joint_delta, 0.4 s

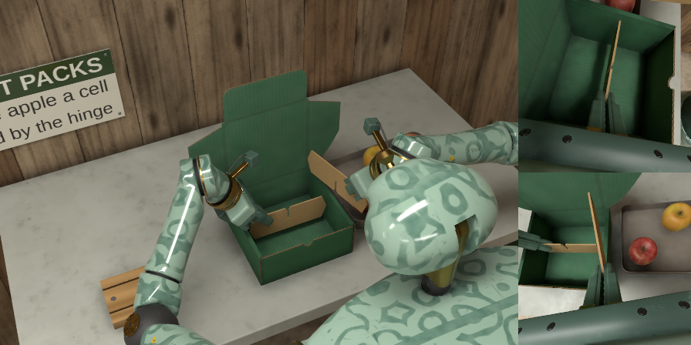R joints 99 39 -74 130 -157 113 35, 514 -108 162, 58 14 -80, 24 -97 0, 2. L joints 72 23 -45 86 -132 106 -75, 583 54 80, -1 -60 -80, -100 0 1, 2. Torso joints 205. Base. Camera -267 382 1070, 68 -26 -69, -39 -92 -4

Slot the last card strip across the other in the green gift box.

R633294334357520485721498 L470498498493493473490498 B500500500
